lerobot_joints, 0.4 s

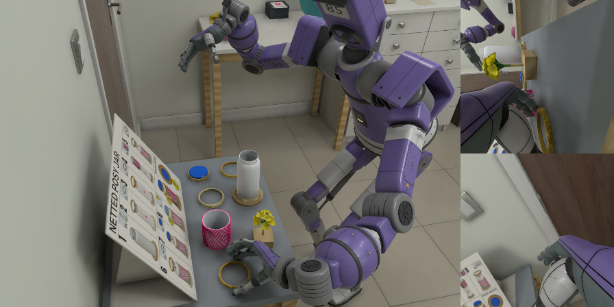R joints 52 60 28 132 -107 91 -81, 473 -299 1062, 47 72 -51, 73 -64 -23, 96, tips 15 -12 123, 21 106 124, 4 106 125, -13 107 122. L joints 79 35 -12 53 97 -87 -145, 649 272 794, 71 -41 -58, 46 88 -6, 81, tips 15 2 125, 21 -94 126, 4 -95 125, -12 -95 122. Torso joints 304. Camera 933 779 1588, -37 -70 -60, -88 47 0
{"right_j1.pos": 51.9, "right_j2.pos": 59.7, "right_j3.pos": 28.0, "right_j4.pos": 132.0, "right_j5.pos": -106.9, "right_j6.pos": 90.7, "right_j7.pos": -81.4, "right_grip.pos": 100, "right_thumb_x.pos": 14.9, "right_thumb_y.pos": -12.0, "right_thumb_z.pos": 123.1, "right_index_x.pos": 21.1, "right_index_y.pos": 105.6, "right_index_z.pos": 124.2, "right_middle_x.pos": 3.9, "right_middle_y.pos": 106.3, "right_middle_z.pos": 125.3, "right_ring_x.pos": -12.6, "right_ring_y.pos": 106.7, "right_ring_z.pos": 121.6, "left_j1.pos": 78.6, "left_j2.pos": 34.6, "left_j3.pos": -12.1, "left_j4.pos": 52.7, "left_j5.pos": 97.2, "left_j6.pos": -87.1, "left_j7.pos": -145.4, "left_grip.pos": 85, "left_thumb_x.pos": 14.7, "left_thumb_y.pos": 1.6, "left_thumb_z.pos": 124.8, "left_index_x.pos": 21.2, "left_index_y.pos": -94.5, "left_index_z.pos": 125.7, "left_middle_x.pos": 4.1, "left_middle_y.pos": -94.8, "left_middle_z.pos": 125.3, "left_ring_x.pos": -12.3, "left_ring_y.pos": -95.2, "left_ring_z.pos": 121.6, "t1.pos": 304.0}

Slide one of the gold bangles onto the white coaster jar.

{"right_j1.pos": 51.9, "right_j2.pos": 59.7, "right_j3.pos": 28.0, "right_j4.pos": 132.0, "right_j5.pos": -106.9, "right_j6.pos": 90.7, "right_j7.pos": -81.4, "right_grip.pos": 100, "right_thumb_x.pos": 14.9, "right_thumb_y.pos": -12.0, "right_thumb_z.pos": 123.1, "right_index_x.pos": 21.1, "right_index_y.pos": 105.6, "right_index_z.pos": 124.3, "right_middle_x.pos": 3.9, "right_middle_y.pos": 106.3, "right_middle_z.pos": 125.3, "right_ring_x.pos": -12.6, "right_ring_y.pos": 106.7, "right_ring_z.pos": 121.6, "left_j1.pos": 78.6, "left_j2.pos": 34.6, "left_j3.pos": -12.1, "left_j4.pos": 52.7, "left_j5.pos": 97.2, "left_j6.pos": -87.1, "left_j7.pos": -145.3, "left_grip.pos": 73, "left_thumb_x.pos": 14.7, "left_thumb_y.pos": -4.0, "left_thumb_z.pos": 124.8, "left_index_x.pos": 21.2, "left_index_y.pos": -89.0, "left_index_z.pos": 125.7, "left_middle_x.pos": 4.1, "left_middle_y.pos": -88.7, "left_middle_z.pos": 125.3, "left_ring_x.pos": -12.3, "left_ring_y.pos": -89.1, "left_ring_z.pos": 121.6, "t1.pos": 304.0}
